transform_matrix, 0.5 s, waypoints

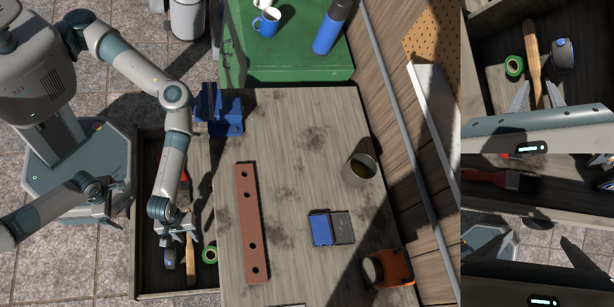R 521 -85 45, 15 15 -98, 71 -71 0, 128. L 778 2 32, 34 9 -94, -68 -67 -31, 41. Camera 966 -199 1326, -20 39 -90, 77 64 10
right matrix: 0.693 0.706 0.146 0.521 0.689 -0.709 0.150 -0.085 0.209 -0.004 -0.978 0.045; gripper: 0.128
left matrix: 0.655 -0.675 0.339 0.778 -0.737 -0.670 0.089 0.002 0.167 -0.309 -0.936 0.032; gripper: 0.041

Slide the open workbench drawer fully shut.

right matrix: 0.694 0.705 0.146 0.521 0.689 -0.709 0.150 -0.085 0.209 -0.004 -0.978 0.045
left matrix: 0.655 -0.675 0.340 0.773 -0.737 -0.670 0.089 -0.002 0.168 -0.309 -0.936 0.051; gripper: 0.044
